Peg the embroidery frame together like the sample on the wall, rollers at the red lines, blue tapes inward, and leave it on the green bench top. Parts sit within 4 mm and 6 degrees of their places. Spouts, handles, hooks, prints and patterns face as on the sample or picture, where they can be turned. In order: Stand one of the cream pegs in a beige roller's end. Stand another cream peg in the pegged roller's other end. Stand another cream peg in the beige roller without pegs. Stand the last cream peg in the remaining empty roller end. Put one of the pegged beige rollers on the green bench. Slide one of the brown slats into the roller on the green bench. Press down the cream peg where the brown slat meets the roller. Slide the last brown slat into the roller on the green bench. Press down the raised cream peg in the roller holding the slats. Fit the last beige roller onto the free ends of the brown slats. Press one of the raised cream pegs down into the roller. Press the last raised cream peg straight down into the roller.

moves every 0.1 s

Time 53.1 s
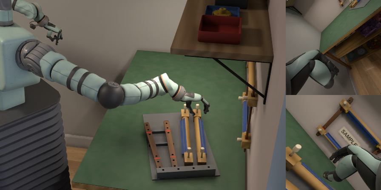C532 R553743610532595500595468496034t513516604i520563606m505563605e469689557 L383730750500600500401500489000t518463568i515461604m505463563e291658751

R495507461498500485500
R496515472499500489500
R498522483499500493500
R499521492
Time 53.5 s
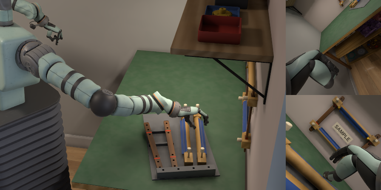C532 R553751597548588498588452497035t513516604i520563606m505563605e463692550 L383730750500600500401500489000t518463568i515461604m505463563e291658751

R499515498500500499500
hold
R499500500
hold
hold
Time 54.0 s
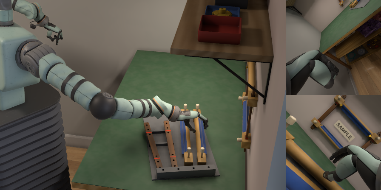C532 R553754597549587499587451497035t513516604i520563606m505563605e462696551 L383730751500600500401500489000t518463568i515461604m505463563e291658751

R499502500
R499506500
R499511500e501507505
R499515499e501510506
